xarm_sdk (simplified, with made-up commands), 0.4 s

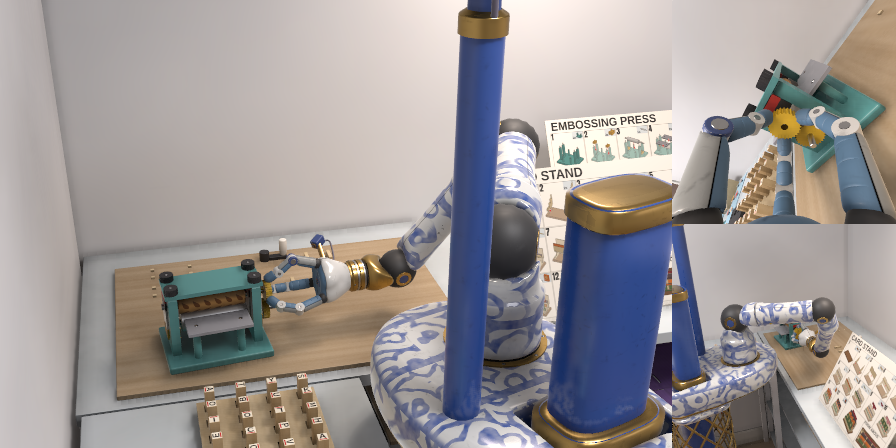R 473 193 110, 18 98 0, 0 0 -100, 29, tips 0 -22 145, 20 12 146, -19 12 146. Base. Camera -883 791 935, 80 -43 -43, -48 -88 -1
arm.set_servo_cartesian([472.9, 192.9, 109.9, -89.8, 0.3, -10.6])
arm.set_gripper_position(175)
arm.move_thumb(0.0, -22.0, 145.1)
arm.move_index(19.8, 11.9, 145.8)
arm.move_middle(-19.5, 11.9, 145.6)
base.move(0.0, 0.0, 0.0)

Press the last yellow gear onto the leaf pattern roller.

arm.set_servo_cartesian([473.9, 197.8, 109.7, -89.8, 0.3, -10.6])
arm.set_gripper_position(88)
arm.move_thumb(0.0, 5.0, 130.1)
arm.move_index(-14.3, -10.9, 118.8)
arm.move_middle(16.9, -7.8, 118.8)
base.move(0.0, -0.1, 0.0)
